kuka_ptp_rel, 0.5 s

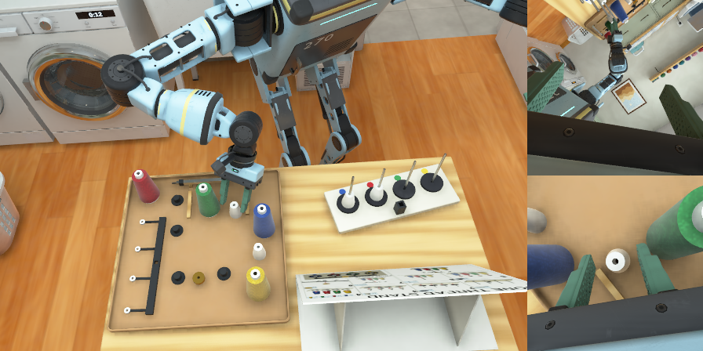R joints 110 87 -98 135 -132 86 105, 396 -460 57, 30 -40 -86, -79 -62 1, 48. L joints 116 28 -57 41 135 -104 51, 616 184 317, -27 -89 -38, 50 -46 73, 110. Torso joints 384. Base. Camera 954 -587 1008, -52 20 -83, 44 89 -6

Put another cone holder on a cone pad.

R: PTP_REL {A1 -1.97, A2 -0.80, A3 -1.06, A4 -0.98, A5 -2.14, A6 -1.70, A7 1.42}
